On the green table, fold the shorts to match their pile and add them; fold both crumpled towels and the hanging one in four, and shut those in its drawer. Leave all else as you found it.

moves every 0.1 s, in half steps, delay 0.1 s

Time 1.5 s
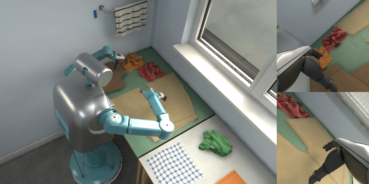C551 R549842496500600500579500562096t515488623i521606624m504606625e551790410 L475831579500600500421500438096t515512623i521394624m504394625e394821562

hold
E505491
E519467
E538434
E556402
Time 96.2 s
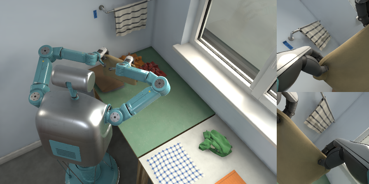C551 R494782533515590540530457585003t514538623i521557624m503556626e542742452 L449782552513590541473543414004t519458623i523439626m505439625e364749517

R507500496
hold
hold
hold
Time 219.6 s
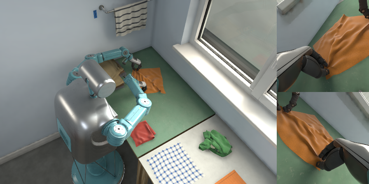C551 R517854532499600500591500540011t515531625i521556626m504557625e520796453 L507854593500600500400500491005t515467625i522448626m504445625e423798556

Rt500507499i500494500m500495500 Lt500495500i499506499m500505500
Rt500508500i500494500m500495500 Lt500493499m500506499
Rt500507500i500494499m500494500 Lt500492499m500506499
Rt500503499i500494498m500494499 Lt501492498i500503499m500502499
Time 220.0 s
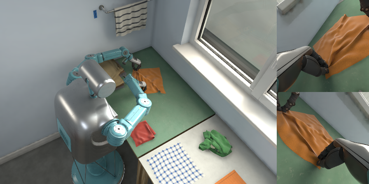C551 R517854532500600501592500540003t515534626i521552626m504553626e520796453 L507854593500600500400500491000t515464625i521452625m504450626e423798556

Rt501509497m500496498 Lt501487496i499507497m500503498
Rt501515496i499491497m501495497 Lt502483494i499510496m500505497
Rt502520494i499489496m501494497
Rt502521494i499488495
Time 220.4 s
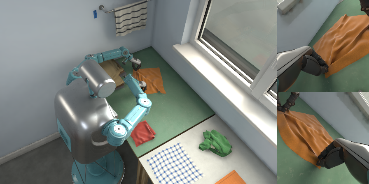C551 R518854532500600501592500540001t515535626i521551626m504552626e520796453 L507854593500600500400500491000t514460624i522454624m503450625e423798556

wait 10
R500508500
L499504502
hold
hold
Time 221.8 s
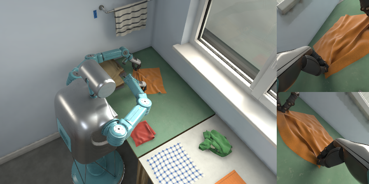C551 R518854532500600501592500540000t516536626i523550626m504552626e520795453 L507854593500600500400500491000t514460624i522454624m503450625e423798556

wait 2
R500504497 L500500500
R501498496 L501494498
R502490494 L501486496m501504498
R503480492 L500478493
R502476491 L500476493
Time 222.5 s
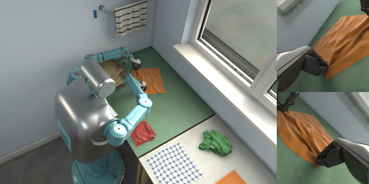C551 R518852531500600500591500540000t515537626i523550626m504551626e522795452 L507852592500600500400500491000t513459624i522454624m504453624e422797556

R503476492 L500476493
R503476492 L502478494
R503476492 L502478494e495484506
R502482494 L499482494t503492497i499501499m500500499
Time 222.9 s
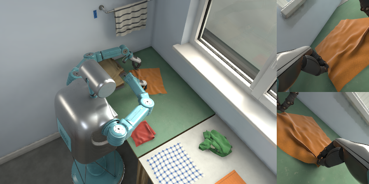C551 R518847530500600500592500540000t515537626i523550626m504551626e525793451 L507847590500600500400500491000t513459624i522454624m504452624e420795557

R501488496498500499500 L500486497
L500494497t503491497
R500498500 L501498498t502494498i499500499m500500501
Lt502496499i500498500m500499501
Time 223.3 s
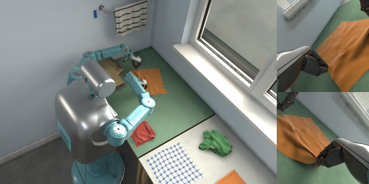C551 R519844529500600500592500540000t515537626i523550626m504551626e525792451 L507845590500600500400500491000t513460624i521453624m504451625e420794558

Lt502497499
Li501498501
Lt502497499
hold
Lt501497499
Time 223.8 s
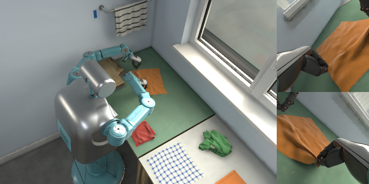C551 R519845529500600500592500540000t515537626i523550626m504551626e525792451 L507845590500600500400500491000t514460624i522451625m504450625e420794558

Li500499500
L497500498500498500500t501507501i501490502m500491501
L492500497500494500500t501522501i500475502m499477502
L490502497500490500500t501526501i502465501m500467501
L488502496500488500500t500523499i499475499m500476499
L489504494500488500500t500513499i499485497m501487498
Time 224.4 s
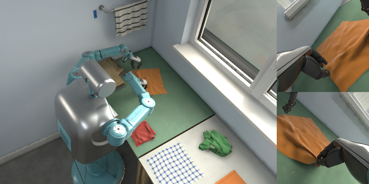C551 R519845529500600500592500540000t515537626i523550626m504551626e525792451 L506845589500600500401500486042t515481625i523425627m503424627e416794558

L488504496500488500500i498496498
L488506496500488500500t501502500
L490506497500492500500
L494508498500494500500
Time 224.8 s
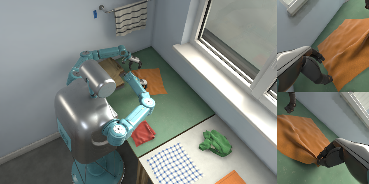C551 R519845529500600500592500540000t515537626i523550626m504551626e525792451 L503846588500600500403500478058t515490624i521417625m504417625e413794558

L495510496500496500500
L494512498500496500500
L496514499
L498514499500498500500
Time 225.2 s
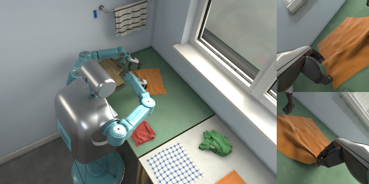C551 R519845529500600500592500540000t515537626i523550626m504551626e525792451 L502848588500600500403500475058t515490624i521417625m504417625e411795558

L498514499
L498514499
L499514502
L500514500
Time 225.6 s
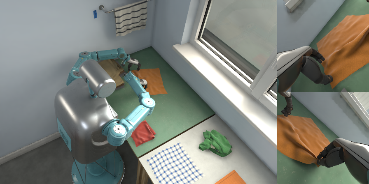C551 R519845529500600500592500540000t515537626i523550626m504551626e525792451 L502851587500600500403500474058t515490624i521417625m504417625e411796558

L500512500
L500512500
L500512500
L500510500
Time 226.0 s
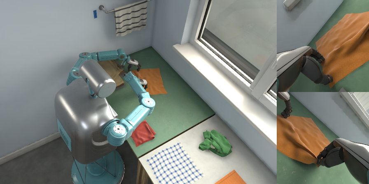C551 R519845529500600500592500540000t515537626i523550626m504551626e525792451 L502853588500600500403500474058t515490624i521417625m504417625e412797557

L500506500
hold
L500504500
hold
Lm500499501
Lt500498500i500501500m500500501
Lt500493500i500507500m500506500
Lt500488500i500512500m500511500
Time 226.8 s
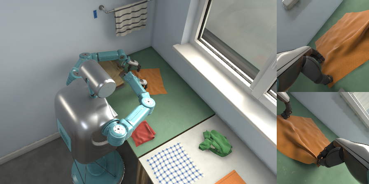C551 R519845529500600500592500540000t515537626i523550626m504551626e525792451 L502854588501600500403501474057t515490624i521418625m504417625e412797557

Lt500488500i500512500m500512500
Lt500489500i500511500m500512500
L500504500t500490500i500510500m500511500
Lt500490500i500504500m500505500
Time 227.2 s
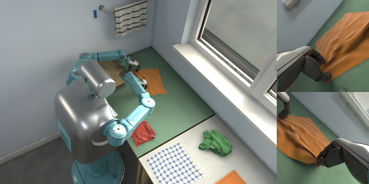C551 R519845529500600500592500540000t515537626i523550626m504551626e525792451 L502854588500600500403500474031t515478624i521432625m504431625e412797557

Lt500496500i500504500m500504500
Lt500496500
Lt501495498i500504499m500503499
Lt502485495i500510497m500506498
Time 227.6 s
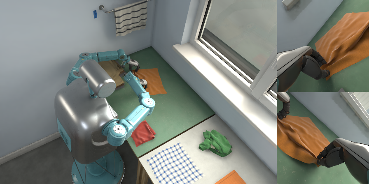C551 R519845529500600500592500540000t515537626i523550626m504551626e525792451 L502854588500600500403500474019t515471624i521437625m504437625e412797557

Lt502481494i499513496m500507498
Lt501488497i500508498m500505499
Lt500495499i500504499
Lt500499500i500503499
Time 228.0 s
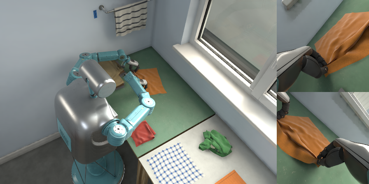C551 R519845529500600500592500540000t515537626i523550626m504551626e525792451 L502854588500600500403500474001t516459621i521443624m504443624e412797557

Lt499501501i500502500m500500501
Lt499503501i500501500
Lt499504502i500500501
hold
Lt500504501
Lt500503501
hold
Lt500503501
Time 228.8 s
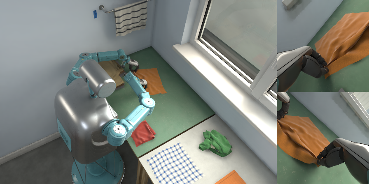C551 R519845529500600500592500540000t515537626i523550626m504551626e525792451 L502854588500600500403500474005t515463623i521443625m504443624e412797557

Li500499500m500500501
Lt500501500i500501500
Lt500497499i500503499m500502500
Lt500494499i500505499m500502499
Lm500502499
L500502500
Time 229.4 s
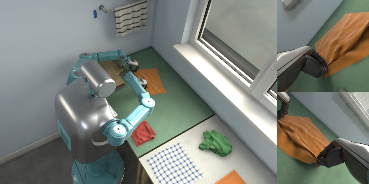C551 R519845529500600500592500540000t515537626i523550626m504551626e525792451 L502854587500600500403500474001t515461623i521445625m504445624e412797557

L500502500t501495499i500504499m500502500
Lt501495498
Lt501494498i499505498m500502499
Lm500502499
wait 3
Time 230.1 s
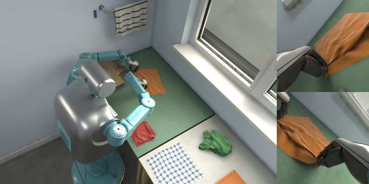C551 R519845529500600500592500540000t515537626i523550626m504551626e525792451 L502854587500600500403500474000t515461623i521446625m504446624e412797557

L500498500
L501492498
L500484497
L501478496
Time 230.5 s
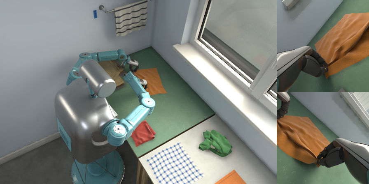C551 R519845529500600500592500540000t515537626i523550626m504551626e525792451 L502853587500600500403500474000t515460623i521446625m504447624e411797558

L502474494
L502474494
L501476496
L501478496
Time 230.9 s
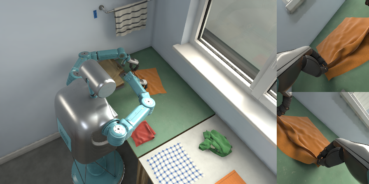C551 R519845529500600500592500540000t515537626i523550626m504551626e525792451 L502847586500600500403500474000t515460623i521446625m504447624e411795558

L501482496
L501488498
L500494500
hold
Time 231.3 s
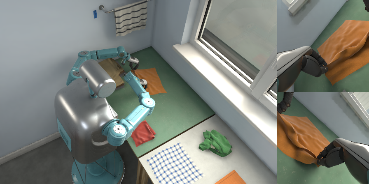C551 R519845529500600500592500540000t515537626i523550626m504551626e525792451 L502845585500600500403500474000t515460623i521446625m504447624e410794558

hold
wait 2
R505492494501498498500 L505492494500498500500
R510482487501496498500 L508484489501498498500
R516472479501492498500 L512474481501496496500
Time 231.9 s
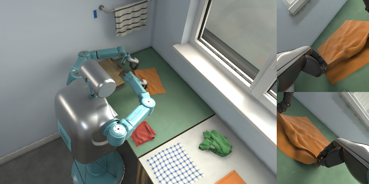C551 R519843528501600500591499541000t515537626i523550626m504551626e527791450 L503843585501600500404501473000t515460623i521446625m504447624e410793558

R519466475502490497500 L513470477501496496500
R523458473502488494500 L516464472501496496500
R525456471502488494500e543472467 L517460471501494496500e502484504
R526454469501488496500 L517458471502494494500
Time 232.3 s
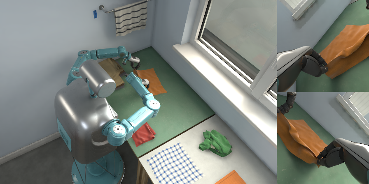C551 R524836523504600502588496548000t515537626i523550626m504551626e536787444 L506837580504600501405504470000t515460623i521446625m504447624e410791559

R523454470501488496500 L516458472502494494500
R523452473504488495500 L516458472502494494500
R523452473504490495500 L516458472502494494500
R523452473504490495500 L515456474502494494500
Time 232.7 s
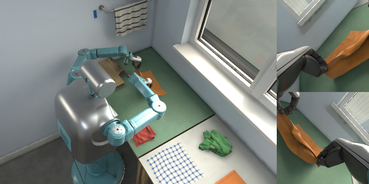C551 R529826517507600505583491555000t515537626i523550626m504551626e544782436 L510828574508600503406509466000t515460623i521446625m504447624e411789559

R522452474502490494500 L512456474502494494500
R523450477502492494500e523468467 L511456473502494494500
R523450477504492495500 L509454474502492494500
R521448479504492495500 L508454473502492494500
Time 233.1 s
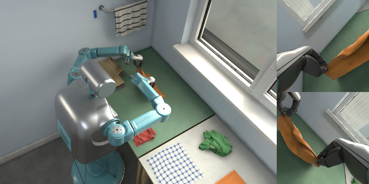C551 R534815512511599508578486560000t516537626i523550626m504551626e549776429 L513818568512599505409513462000t515460623i521446625m504447624e413787560

R521450479504492495500 L505454471502494494500
R521448479504492495500 L502452471503494492500
R521448479505492494500 L500452470503492492500
R521448479505492494500 L500452470503492492500
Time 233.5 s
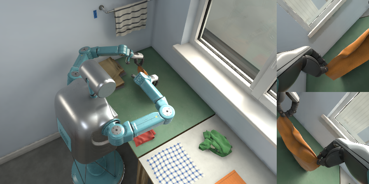C551 R539804507514598512574482565000t516537626i523550626m504551626e552772422 L514808563517598508412519457000t515460623i521446625m504447624e414785560

R521448479505492494500e514472465 L499452469502492494500
R520446480505492494500 L496452469504492495500e510478503
R519446482506494495500 L496450469505492494500
R521448483506494495500 L496452472503492492500
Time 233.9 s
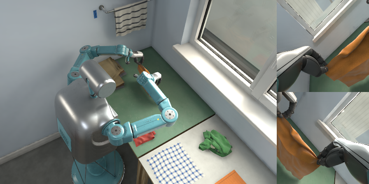C551 R544793503518597517569475568000t516537626i523550626m504551626e555767415 L514798556521597512415524453000t515460623i521446625m504447624e417781560

R517456485504494495500 L494458475502494494500
R513464490502496497500 L496466479502496497500
R510472493502498497500 L497474485502496497500
R506484495 L498486493
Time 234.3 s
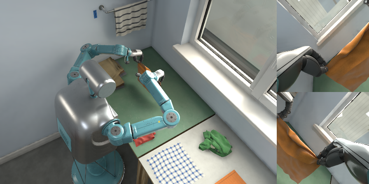C551 R547784501520596521566471569000t516537626i523550626m504551626e556764411 L513789551525596515419529450000t515460623i521446625m504447624e419778560

hold
L500500500
hold
R500500500
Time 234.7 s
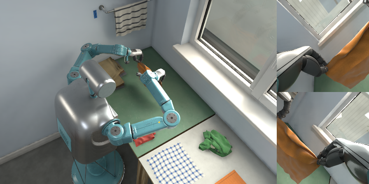C551 R548783500520596521566471569000t516537626i523550626m504551626e556764411 L513788551525596516419529449000t515460623i521446625m504447624e419778560

hold
B498500500
B491499498
B479499494
